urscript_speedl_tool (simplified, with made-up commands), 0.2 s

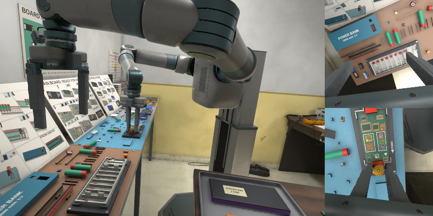R -132 309 869, 0 100 0, 95 0 -31, 31. L -244 137 449, 1 100 0, 28 0 96, 128. Base. Camera 352, 2 21 98, 100 -7 0

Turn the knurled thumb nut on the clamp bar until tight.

right: speedl(in_tool([0.000, 0.000, 0.000, 0.00, 0.00, 0.00]), a=5)
right: rq_move(254)
left: speedl(in_tool([0.000, 0.000, 0.000, 0.00, 0.00, 0.00]), a=5)
left: rq_move(0)
set_base([0.000, 0.000, 0.00])
